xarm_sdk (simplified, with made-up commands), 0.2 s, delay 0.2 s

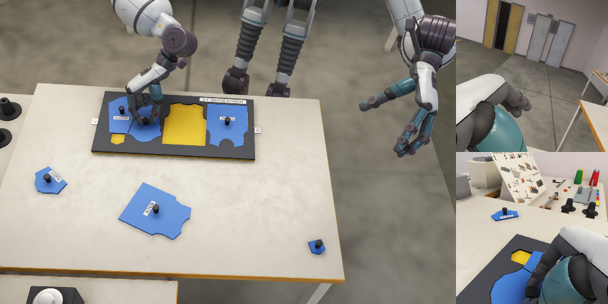R 681 -172 35, 41 25 -88, 52 -85 1, 5, tips 21 40 153, 24 77 155, 9 55 79. L 650 457 316, 57 -48 -67, -71 -70 -10, 119, tips 21 13 152, 30 -130 154, 6 -130 154. Camera 1408 330 1089, -56 -18 -81, -39 92 7
right.set_servo_cartesian([681.1, -171.9, 35.4, 179.5, -28.9, 31.7])
right.set_gripper_position(39)
right.move_thumb(21.4, 39.7, 152.9)
right.move_index(23.7, 76.6, 155.0)
right.move_middle(8.8, 54.6, 78.9)
left.set_servo_cartesian([649.9, 456.8, 315.9, -171.8, -47.8, -51.2])
left.set_gripper_position(850)
left.move_thumb(21.4, 13.5, 151.9)
left.move_index(29.9, -129.6, 153.6)
left.move_middle(5.8, -130.1, 154.5)

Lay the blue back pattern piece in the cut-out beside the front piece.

right.set_servo_cartesian([662.7, -181.1, 56.8, 179.5, -28.9, 31.7])
right.set_gripper_position(116)
right.move_thumb(21.5, 32.6, 152.9)
right.move_index(22.8, 83.7, 155.0)
right.move_middle(8.8, 52.9, 89.2)
left.set_servo_cartesian([649.9, 456.7, 316.1, -171.8, -47.8, -51.2])
